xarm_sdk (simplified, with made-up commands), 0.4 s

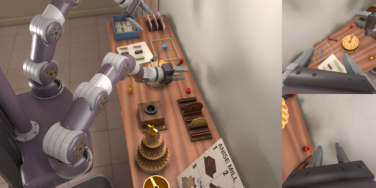R 673 95 141, 96 -12 -27, 25 -12 96, 43. L 605 380 298, 58 -27 -77, -76 -52 -39, 94. Base. Camera 96 -701 1035, 27 63 -73, 90 -43 -3
right.set_servo_cartesian([672.8, 94.9, 141.1, 105.5, -5.1, 81.5])
right.set_gripper_position(387)
left.set_servo_cartesian([604.9, 379.9, 298.2, -152.7, -30.4, -70.1])
left.set_gripper_position(850)
base.move(0.0, 0.0, 0.0)

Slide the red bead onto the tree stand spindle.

right.set_servo_cartesian([683.9, 88.4, 130.2, 112.4, -20.2, 73.8])
left.set_servo_cartesian([605.0, 379.7, 298.2, -152.8, -30.4, -70.1])
